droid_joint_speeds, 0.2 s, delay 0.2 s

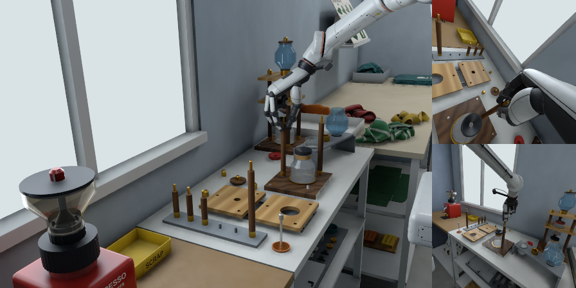R joints 29 20 99 28 59 -103, 626 -170 210, -1 1 -100, 84 54 0, 6, tips 21 52 176, 34 79 178, 9 80 177, -14 57 87, -30 57 78. Torso joints 531. Base. Camera 121 1099 593, 50 -81 -31, -86 -51 -5

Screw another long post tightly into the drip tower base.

[-0.20, -0.23, 0.31, -0.32, -0.80, 1.61, 1.00, 0.005, -0.002, -0.002, 0.000, 0.000, 0.000, 0.000, 0.000, 0.000, 0.000, 0.004, -0.012, -0.003, 0.004, -0.009, 0.000, 0.000, 0.000, 0.00]
